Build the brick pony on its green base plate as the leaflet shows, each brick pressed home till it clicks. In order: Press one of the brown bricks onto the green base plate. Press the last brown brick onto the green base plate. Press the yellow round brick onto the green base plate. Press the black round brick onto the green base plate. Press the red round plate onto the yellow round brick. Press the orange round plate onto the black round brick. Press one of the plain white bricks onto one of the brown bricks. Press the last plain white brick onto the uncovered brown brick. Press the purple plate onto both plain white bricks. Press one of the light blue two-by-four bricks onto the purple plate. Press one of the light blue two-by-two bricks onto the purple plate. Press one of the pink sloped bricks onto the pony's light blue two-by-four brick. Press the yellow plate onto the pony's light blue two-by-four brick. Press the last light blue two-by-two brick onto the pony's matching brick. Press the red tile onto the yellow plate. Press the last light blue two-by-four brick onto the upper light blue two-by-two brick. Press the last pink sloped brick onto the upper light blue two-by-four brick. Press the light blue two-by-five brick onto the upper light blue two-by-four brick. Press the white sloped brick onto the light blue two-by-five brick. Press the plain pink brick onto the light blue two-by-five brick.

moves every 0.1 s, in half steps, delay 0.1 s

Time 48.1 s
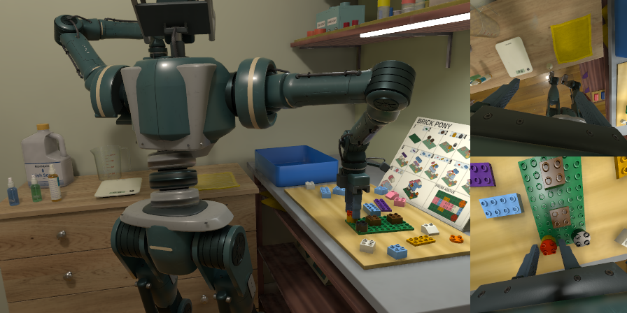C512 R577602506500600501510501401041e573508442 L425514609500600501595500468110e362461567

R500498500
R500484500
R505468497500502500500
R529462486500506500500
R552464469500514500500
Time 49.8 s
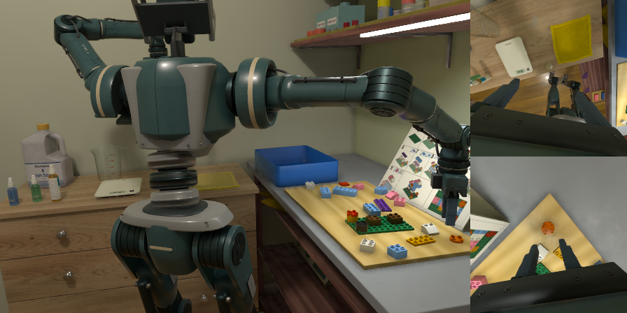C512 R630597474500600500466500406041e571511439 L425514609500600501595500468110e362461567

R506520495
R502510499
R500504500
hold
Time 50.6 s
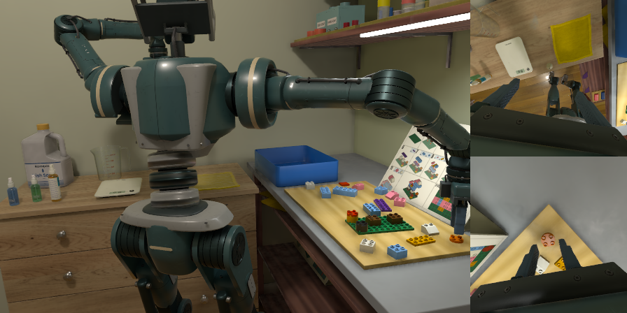C512 R633602472500600500464500407041e573512442 L425514609500600501595500468110e362461567

R503534501
R503526501
R500516500
R500508500
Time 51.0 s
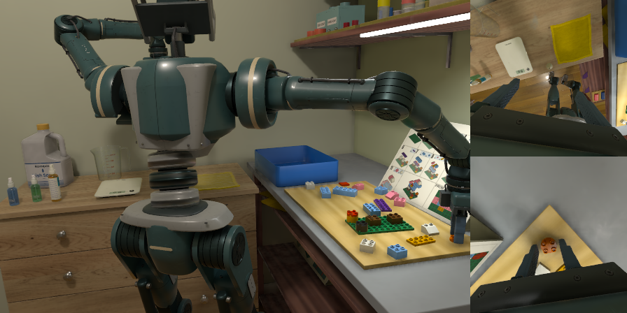C512 R633608472500600500464500407041e575513445 L425514609500600501595500468110e362461567

R500504500
hold
hold
hold
R500500500500500500460
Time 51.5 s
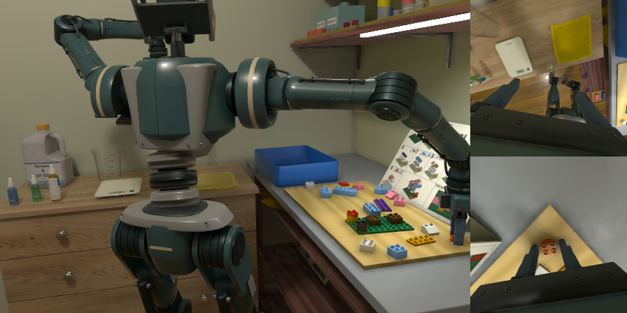C512 R633609472500600500464500407041e576513445 L425514609500600501595500468110e362461567

hold
hold
hold
hold
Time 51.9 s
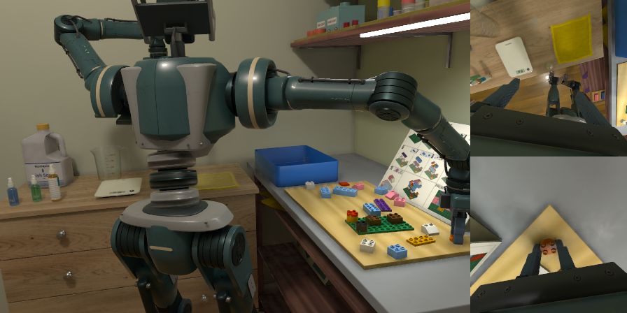C512 R633609472500600500464500407030e576513445 L425514609500600501595500468110e362461567

hold
R498492501
R498478501
R487464505500498500500e484492477
R467454510500492500500e470490463
R444456517500484500500
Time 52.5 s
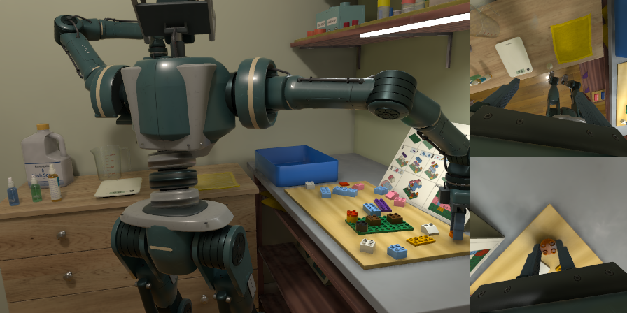C512 R632605473500600500465500406030e574512443 L425514609500600501595500468110e362461567

R421466526501480502500
R408478531501478502500
R403484534501476502500e460482466
R403490534501476502500e466486472
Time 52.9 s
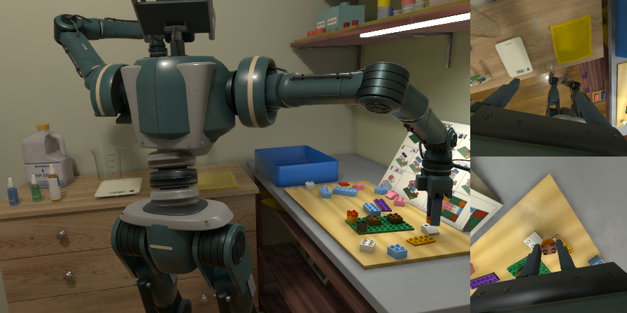C512 R617597477500600500478500403030e566507434 L425514609500600501595500468110e362460567

R400492533501478502500e472486480
R400494533501478502500e476480483
R400498533500476500500e480490488
R408502531500478500500
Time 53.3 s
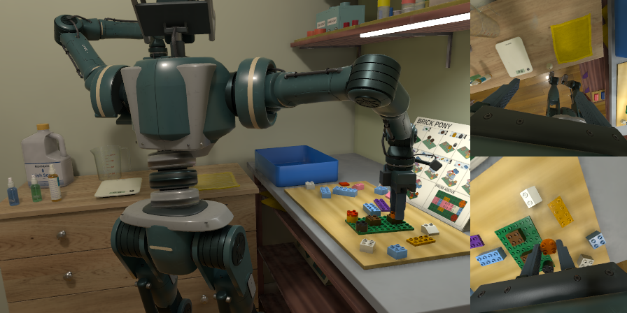C512 R596595484500600500494500400030e560504429 L425514609500600501595500468110e362461567

R420508527501480502500
R440516519501486502500
R465522511501492502500
R487522505
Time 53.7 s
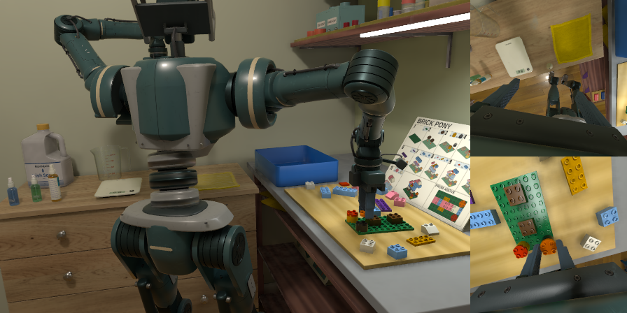C512 R578597490500600500509500400030e559503429 L425514609500600501595500468110e362461567

R496514502
R500506500
hold
hold
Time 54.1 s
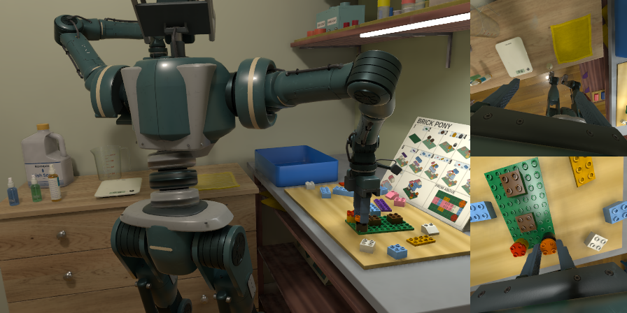C512 R577600490500600501510501400030e560503430 L425514609500600501595500468110e362461567

R504506498500498500500
R504510500
R504512498
R502510499
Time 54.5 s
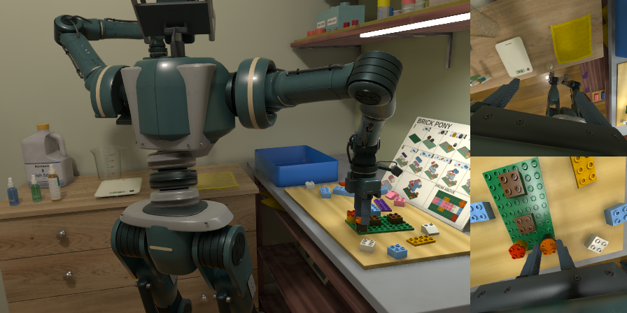C512 R578601490500600501511501401030e561503431 L425514609500600501595500468110e362461567

hold
hold
hold
R500512500499500498500
R500520500
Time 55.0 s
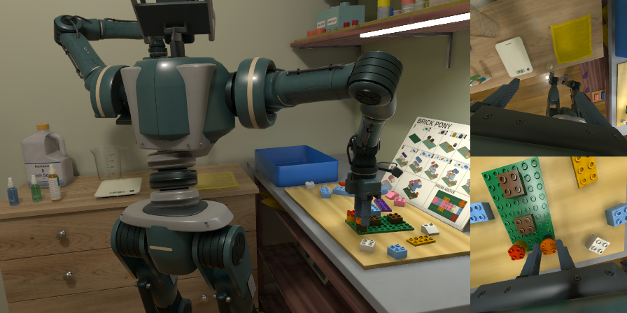C512 R578602490500600501511501401030e561503431 L425514609500600501595500468110e362461567

R500520500
R500520500500500500500e506510504
R500512500e499512498
R500504500e496506496
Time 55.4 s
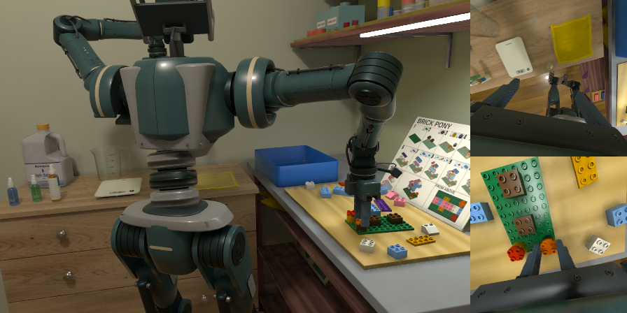C512 R578602490501600500511500401030e562504431 L425514609500600501595500468110e362461567

R500502500
hold
hold
hold
R500502500500500500511
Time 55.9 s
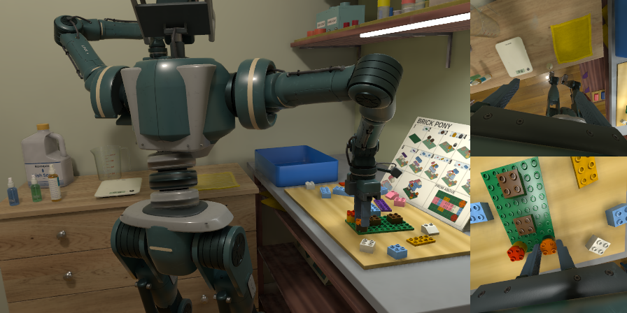C512 R578602490501600500511500401030e561505431 L425514609500600501595500468110e362461567

hold
hold
hold
R500496500
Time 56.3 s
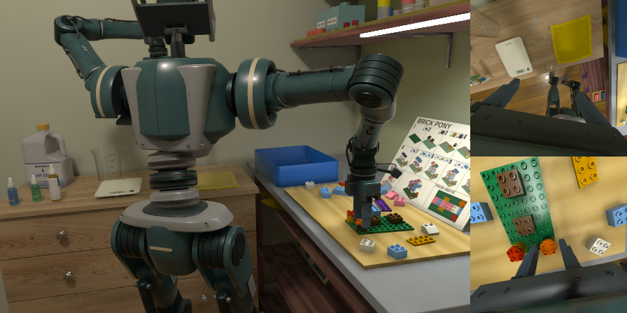C512 R578603490501600500511500401041e561505431 L425514609500600501595500468110e362461567

R500484500
R500472496500496500500
R497466481500482500500
R491470464500462500500
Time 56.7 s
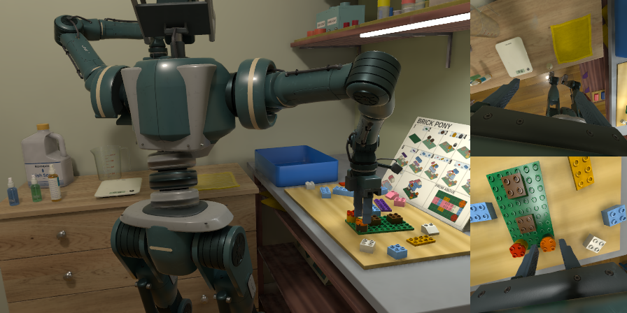C512 R578599489501600500513500401041e560503430 L425514609500600501595500468110e362461567

R489480447501444502500e449462474
R487492435499434503500e452456480
R484502429499430503500e469432500
R485506431501430502500e492414524
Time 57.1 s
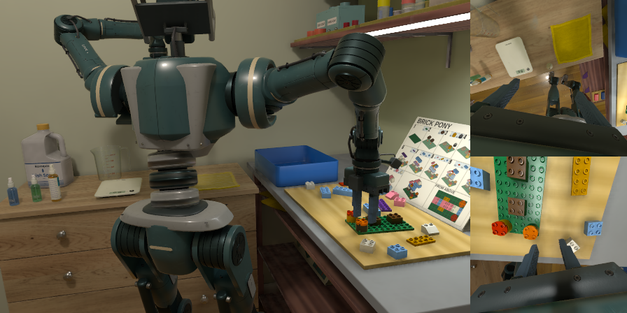C512 R575595476500600500557500418041e549491426 L425514609500600501595500468110e362461567

R486510437501434502500e510420538
R489516447500444500500e523440540
R493522468500464500500e528472533
R497522486500482500500e526496520
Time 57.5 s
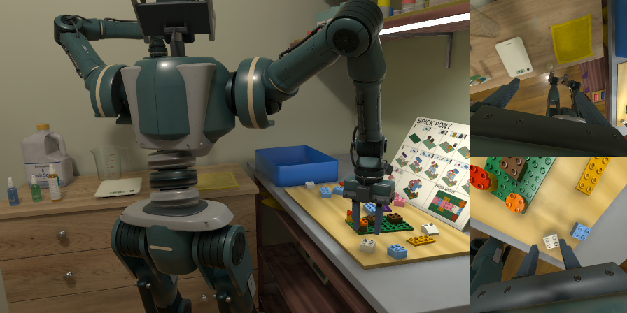C512 R573598466500600500583500444041e551480432 L425514609500600501595500468110e362461567

R500518496e518506509
R501510497
R500504500
hold
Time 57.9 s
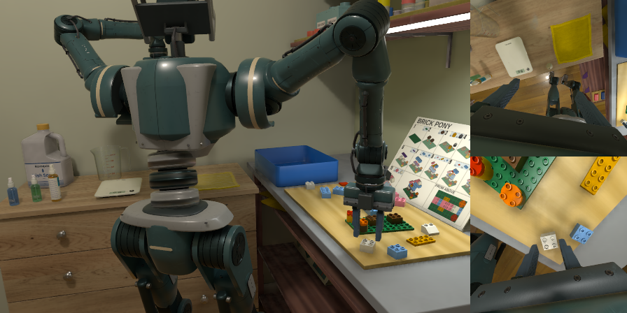C512 R573601465500600500585500448041e555480434 L425514609500600501595500468110e362461567

hold
hold
R502524499
R504544498
R504538498
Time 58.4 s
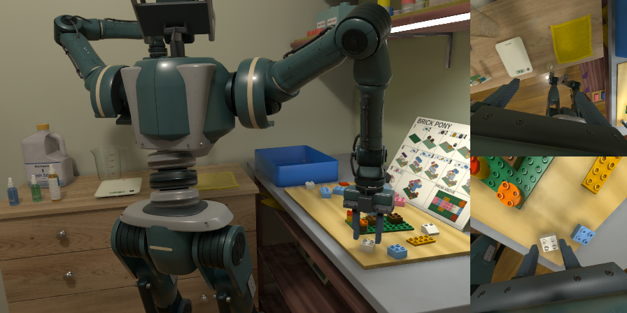C512 R573604465500600500585500448041e556481434 L425514609500600501595500468110e362461567

R502518499
hold
hold
hold
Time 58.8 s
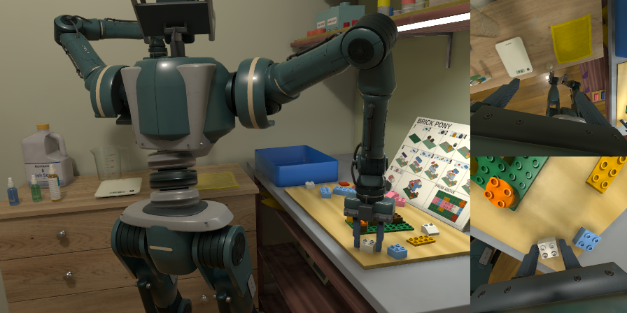C512 R574608464500600500585500448041e559486434 L425514609500600501595500468110e362461567

R500500500500500500460
hold
hold
hold
R500498500
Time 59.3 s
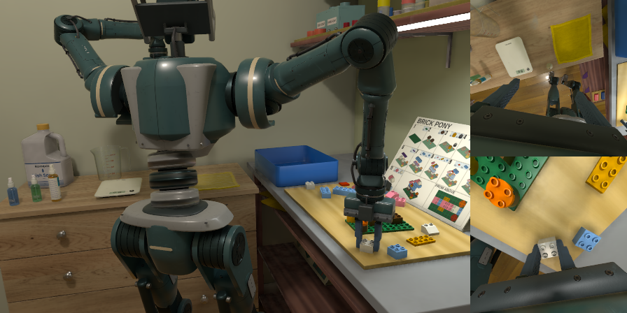C512 R574608464500600500585500448031e559486434 L425514609500600501595500468110e362461567

R500484500
R502470504500498500500
R517462520500488500500
R536462540500478500500
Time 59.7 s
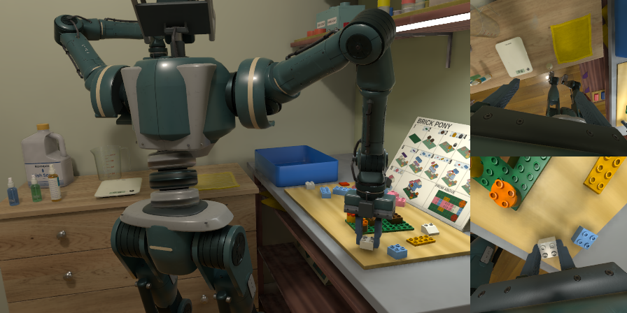C512 R574605465500600500585500448031e558483435 L425514609500600501595500468110e362461567

R552468559500470500500e521496519
R560474570500464500500e529514517
R566480577500460500500e538526521
R568484577500460500500e544534525
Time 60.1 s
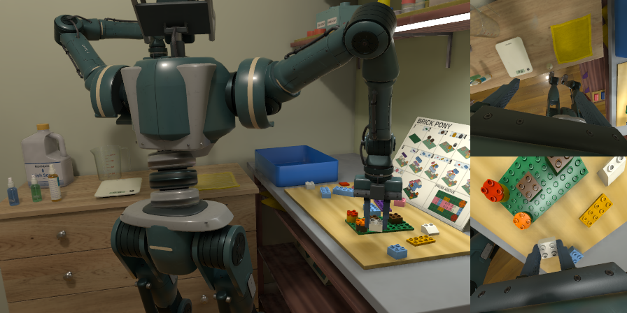C512 R583598476500600500594500466031e561481439 L425514609500600501595500468110e362461567

R568488577500462500500
R566492577500462500500
R560500570500466500500
R551506561502470499500
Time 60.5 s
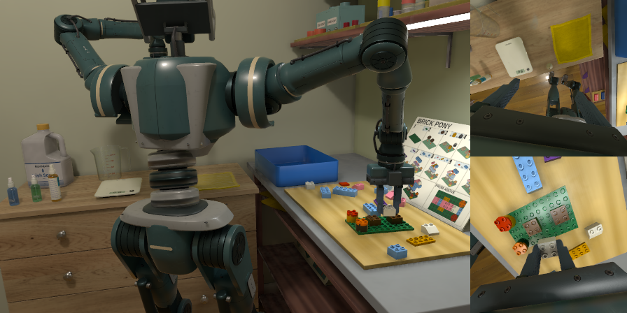C512 R597595492500600500600500495031e571489445 L425514609500600501595500468110e362460567

R533514539502480499500
R515520517
R504518503500498500500
R502512499
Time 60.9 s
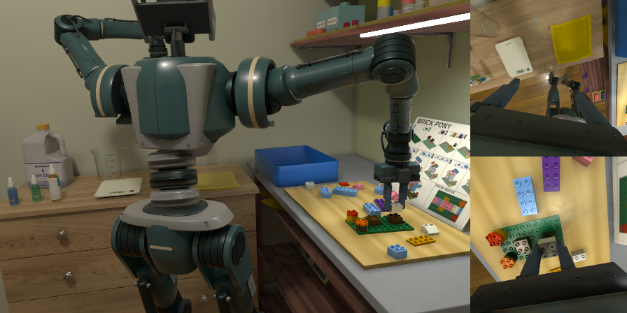C512 R605597501500600500600500510031e577495450 L425514609500600501595500468110e362460567

hold
hold
hold
R502504499
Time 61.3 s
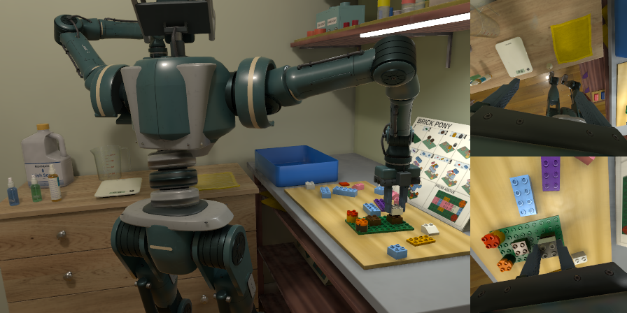C512 R605599501500600500600500510031e578495451 L425514609500600501595500468110e362460567

R504510500
R503512501
R500510500
hold
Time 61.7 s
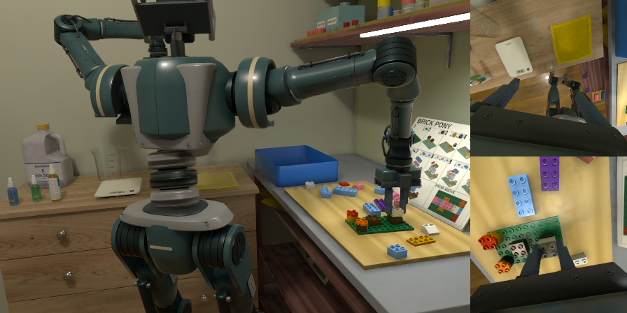C512 R605600501500600500600500510031e578496452 L425514609500600501595500468110e362460567

hold
R500508500
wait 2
R500500500
R500494500
hold
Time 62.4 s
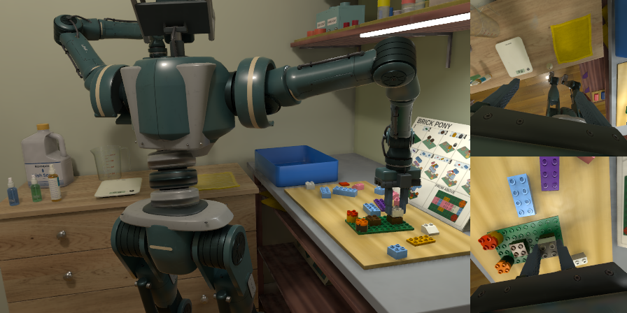C512 R605600501499600500600501510031e578496452 L425514609500600501595500468110e362461567

R498496501500498500500
R498500501
R500504500
R500506500
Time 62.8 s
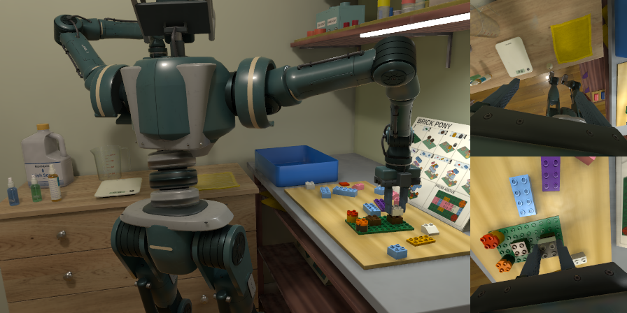C512 R605599501500600500599500511031e578496451 L425514609500600501595500468110e362460567

R500506500
R500504500
R500504500
hold
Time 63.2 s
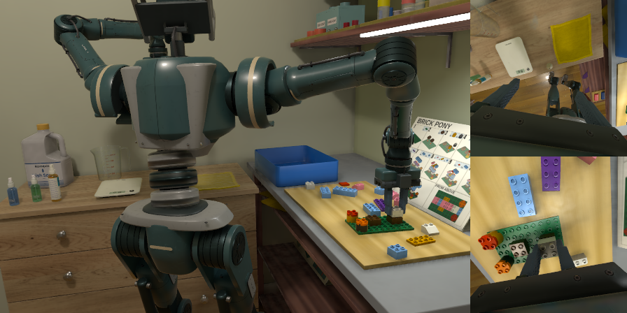C512 R605600501500600500599500511031e578496452 L425514609500600501595500468110e362460567

hold
R500510500499500498500
R499518498501500497500
R499520498
hold
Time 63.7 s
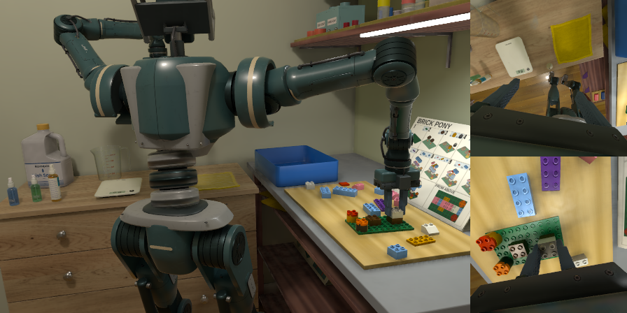C512 R605601501501600500599499511031e579496452 L425514609500600501595500468110e362460567

R499510498
R499500498
hold
R500498500
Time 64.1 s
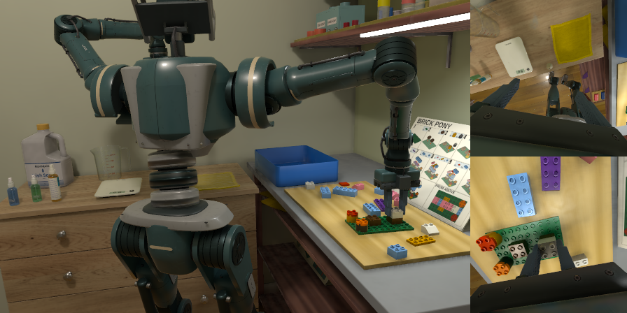C512 R605601501501600500599499511031e579496452 L425514609500600501595500468110e362461567

hold
hold
R500500500500500500510
hold
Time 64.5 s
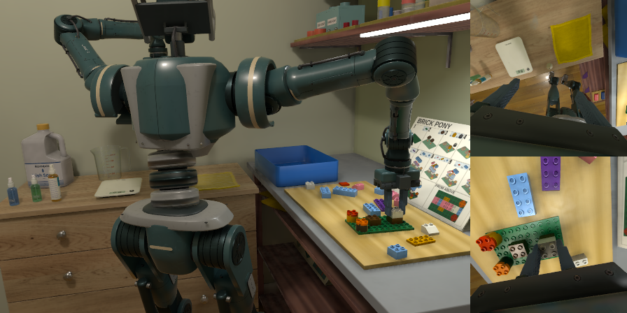C512 R605601501501600500599499511031e578496452 L425514609500600501595500468110e362460567

hold
hold
R500498500
R500484500e493500490
R498468505
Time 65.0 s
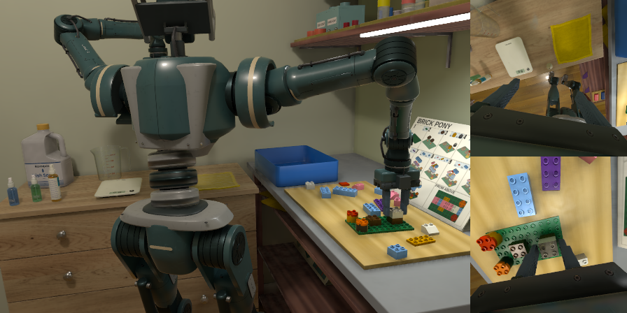C512 R605601501501600500599499511041e578496452 L425514609500600501595500468110e362460567

R489458526500502500500
R476458550
R463470577498504501500
R456486594498506501500
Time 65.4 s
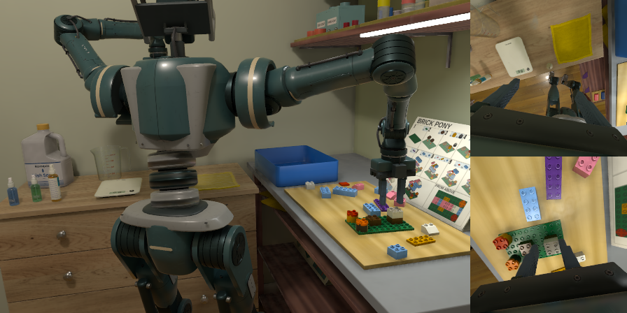C512 R603593506501600501600499510041e577495450 L425514609500600501595500468110e362461567

R453498602500506500500
R451502603
R451502603500504500500
R451504603500506500500
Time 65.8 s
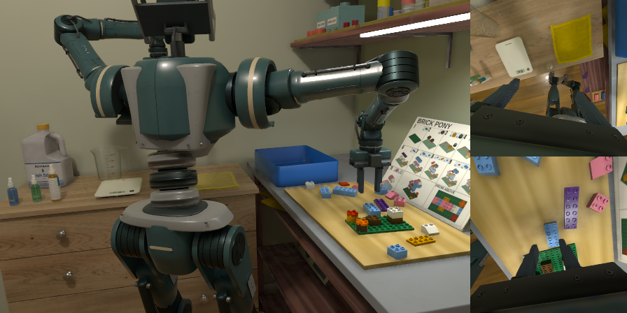C512 R593591527501600500600499506041e584504460 L425514609500600501595500468110e362461567

R451504603501506502500
R450504601501504502500
R451502603502504499500
R451504603502506499500e506554596
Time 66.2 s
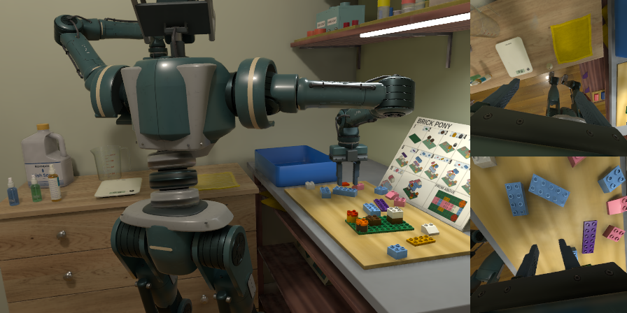C512 R583592548500600500600500502041e589518476 L425514609500600501595500468110e362461567

R451504603500506500500
R451504603500504500500
R450506601500504500500
R453510598502506499500
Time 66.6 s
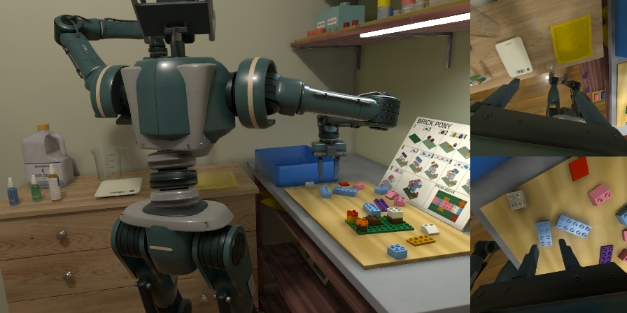C512 R572593570500600500600500499041e589529498 L425514609500600501595500468110e362461567

R458518589
R466526574500504500500
R478530545
R490530521
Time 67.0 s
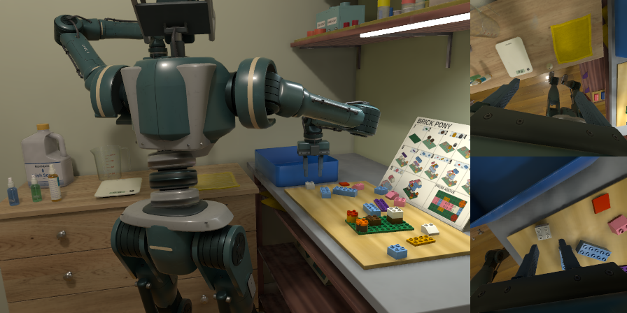C512 R563596588500600499600500495041e583536517 L425514609500600501595500468110e362461567

R497522504
R502510499
R502504499
hold
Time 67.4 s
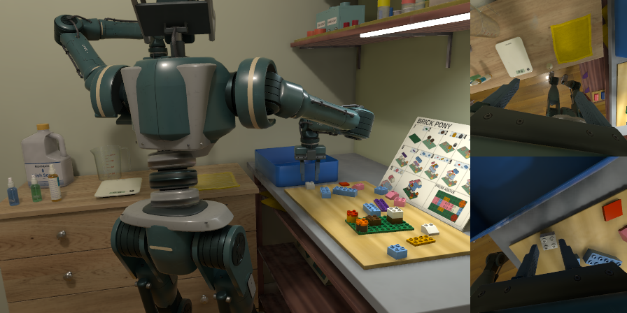C512 R562601591500600500600500495041e581538519 L425514609500600501595500468110e362461567

R500500500
hold
R500504500
R500522500
R500540500
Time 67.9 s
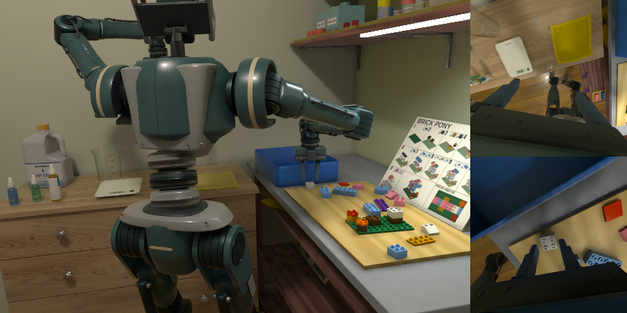C512 R562601591500600500600500495041e581538519 L425514609500600501595500468110e362461567

R499536498
R500518500
hold
hold
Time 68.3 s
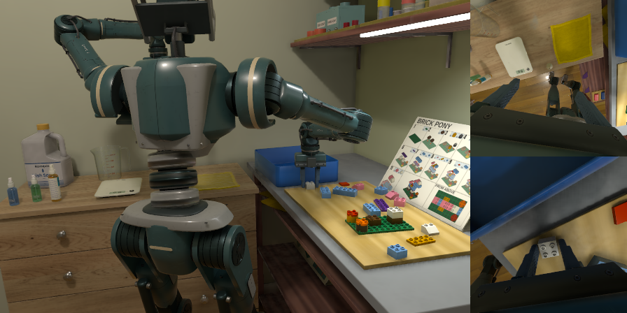C512 R562607591500600500600500495041e580540519 L425514609500600501595500468110e362461567

R500500500500500500460
hold
hold
hold
R500498500
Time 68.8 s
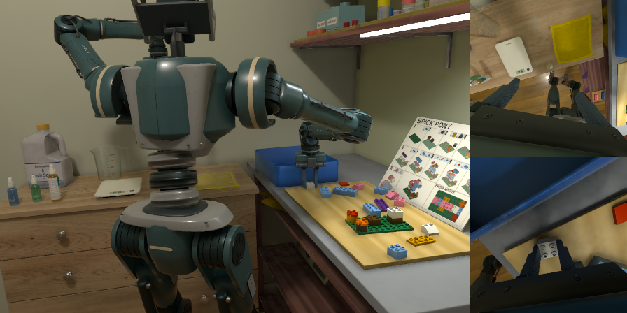C512 R562607591500600500600500495031e580540519 L425514609500600501595500468110e362461567

R500484500
R502468495
R506454477500498500500
R513448455500496500500
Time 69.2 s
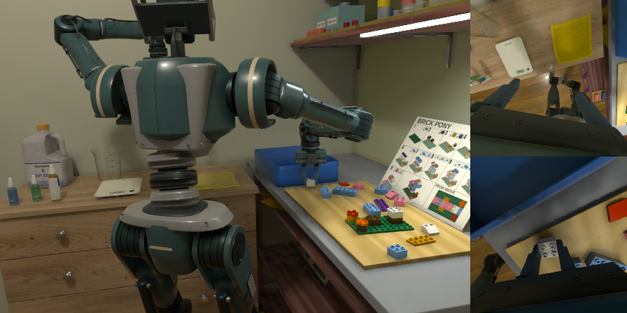C512 R562603590500600500600500495031e581539519 L425514609500600501595500468110e362461567

R522454428500496500500
R527468408500496500500
R531484397498496501500
R530490395498494501500
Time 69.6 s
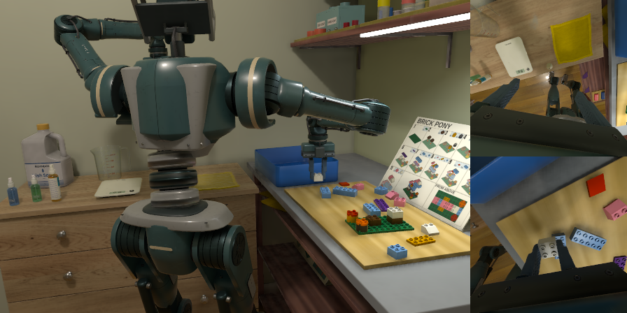C512 R567595574500600500600500498031e587533505 L425514609500600501595500468110e362461567

R530492395
R530494395500494500500
R530494395
R530494395499496503500
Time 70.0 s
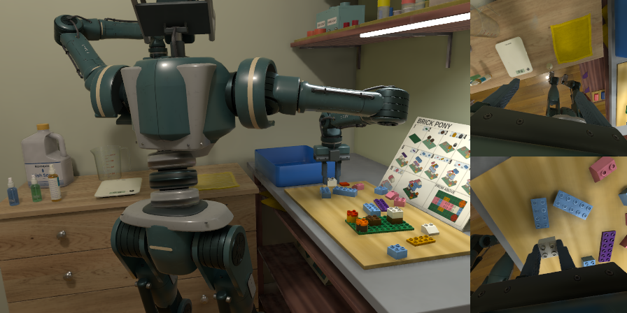C512 R573593552501600500600499502031e590523483 L425514609500600501595500468110e362461567

R530494395499496503500
R532494394500494500500
R530492395500494500500e463428422
R530492395498494501500e457432423
